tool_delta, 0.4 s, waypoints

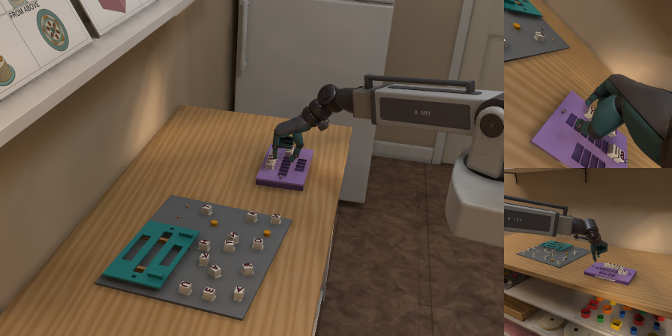R 139 865 1766, -7 100 1, -99 -7 12, 15, tips 15 23 122, 16 72 123, 6 35 86, -9 31 78, -18 32 70. Base. Camera 1753, 2 46 89, 100 -5 0

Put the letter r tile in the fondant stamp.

R641536503498502486501t500500500i500500500m500500501r500500499l500500501 B500500500
